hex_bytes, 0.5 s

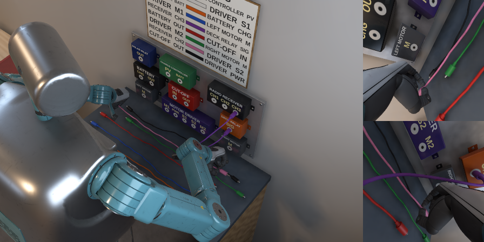R 146 1272 903, 31 93 -20, 61 -4 79, 0, tips 17 36 106, 19 53 108, 7 44 68. L -254 1273 1227, -26 93 27, -67 3 -74, 0, tips 17 -36 106, 19 -53 107, 7 -43 68. Base. Camera 1308, 0 74 67, 100 0 0

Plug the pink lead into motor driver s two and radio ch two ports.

81D19E6915CC8CC29CFE980080080080080080080080080087EDD562FA0889ACC3FFF8008008008008008008008008007FC8007FF
